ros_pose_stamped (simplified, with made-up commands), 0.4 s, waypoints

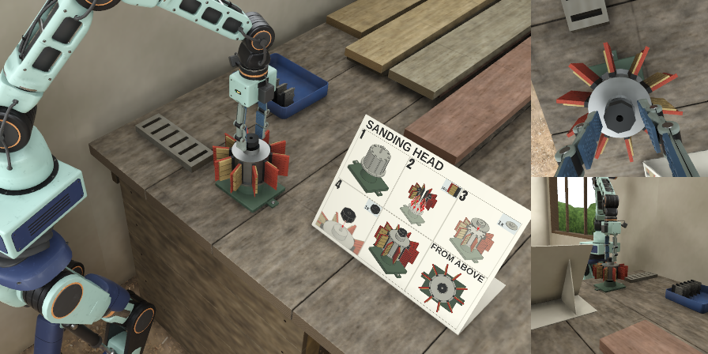R 418 -343 174, 0 2 -100, 98 -22 0, 52. Base. Camera -578 -928 1105, 65 35 -68, 50 -87 3
pose: {position: {x: 0.4184, y: -0.3425, z: 0.1742}, orientation: {x: -0.780, y: -0.626, z: -0.009, w: 0.008}}
gripper: {position: 0.0521}
base: {forward: 0.0000, left: 0.0000, turn_left: 0.000}

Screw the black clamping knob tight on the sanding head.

pose: {position: {x: 0.4183, y: -0.3419, z: 0.1734}, orientation: {x: -0.777, y: -0.629, z: -0.009, w: 0.008}}
gripper: {position: 0.0261}
base: {forward: -0.0005, left: 0.0002, turn_left: 0.000}
